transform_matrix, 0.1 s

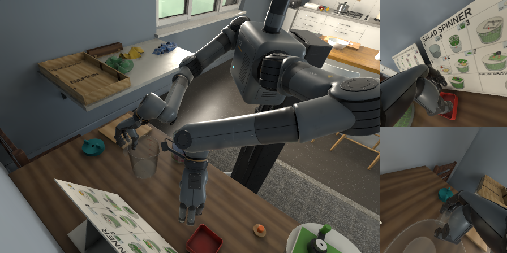R 581 189 113, 1 21 -98, 88 -47 -9, 39, tips 16 17 124, 26 71 125, 6 73 125, -14 64 121. L 369 497 169, 0 0 -100, -6 -100 0, 38, tips 16 -19 124, 26 -74 124, 6 -74 125, -13 -40 66. Base. Camera 436 794 747, -12 -75 -65, -99 8 10
right matrix: 0.474 0.880 0.014 0.581 0.859 -0.466 0.210 0.189 0.192 -0.088 -0.978 0.113; gripper: 0.039; thumb: 0.016 0.017 0.124; index: 0.026 0.071 0.125; middle: 0.006 0.073 0.125; ring: -0.014 0.064 0.121
left matrix: 0.998 -0.063 -0.002 0.369 -0.063 -0.998 -0.004 0.497 -0.002 0.004 -1.000 0.169; gripper: 0.038; thumb: 0.016 -0.019 0.124; index: 0.026 -0.074 0.124; middle: 0.006 -0.074 0.125; ring: -0.013 -0.040 0.066
base: 0.000 0.000 0.000

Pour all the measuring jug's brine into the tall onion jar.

right matrix: 0.475 0.880 0.012 0.581 0.859 -0.466 0.212 0.189 0.192 -0.090 -0.977 0.109; gripper: 0.024; thumb: 0.022 0.057 0.110; index: 0.024 0.049 0.118; middle: 0.006 0.055 0.118
left matrix: 0.998 -0.063 -0.002 0.369 -0.063 -0.998 -0.004 0.496 -0.002 0.004 -1.000 0.169; thumb: 0.017 -0.019 0.124; index: 0.026 -0.073 0.124; middle: 0.006 -0.074 0.124
